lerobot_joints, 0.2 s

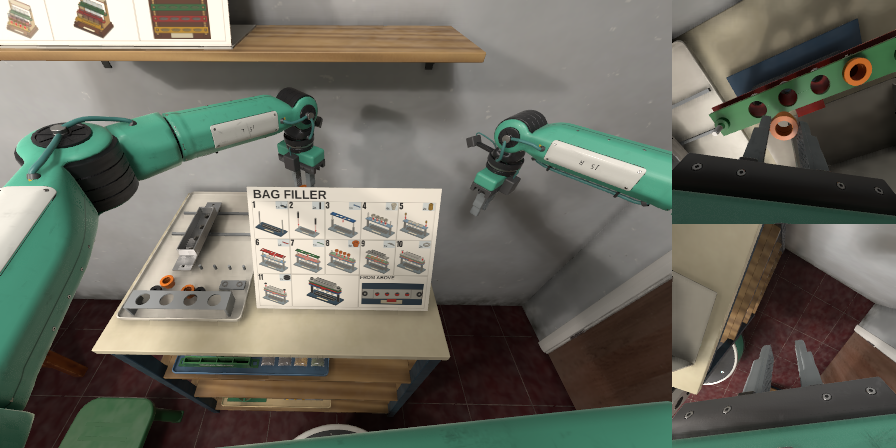R joints 89 61 -93 92 -91 86 -1, 616 -418 158, 1 0 -100, 53 -85 0, 27. L joints 94 11 -98 63 -83 85 12, 714 30 178, -1 0 -100, -63 -77 0, 32. Torso joints 657. Base. Camera 137 -8 629, 69 -6 -72, -8 -100 0
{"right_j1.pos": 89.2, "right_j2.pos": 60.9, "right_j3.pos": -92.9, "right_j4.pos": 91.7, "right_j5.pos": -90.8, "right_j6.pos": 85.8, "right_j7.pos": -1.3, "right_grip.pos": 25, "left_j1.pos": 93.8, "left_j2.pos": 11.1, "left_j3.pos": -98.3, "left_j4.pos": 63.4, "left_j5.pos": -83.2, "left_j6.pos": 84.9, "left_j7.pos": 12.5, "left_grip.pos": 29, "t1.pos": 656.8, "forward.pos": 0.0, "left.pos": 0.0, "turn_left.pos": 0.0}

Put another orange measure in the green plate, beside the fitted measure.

{"right_j1.pos": 89.2, "right_j2.pos": 60.9, "right_j3.pos": -92.9, "right_j4.pos": 91.8, "right_j5.pos": -90.8, "right_j6.pos": 85.8, "right_j7.pos": -1.3, "right_grip.pos": 25, "left_j1.pos": 92.7, "left_j2.pos": 4.5, "left_j3.pos": -97.9, "left_j4.pos": 56.1, "left_j5.pos": -83.7, "left_j6.pos": 84.9, "left_j7.pos": 3.5, "left_grip.pos": 0, "t1.pos": 656.8, "forward.pos": 0.0, "left.pos": 0.1, "turn_left.pos": 0.0}
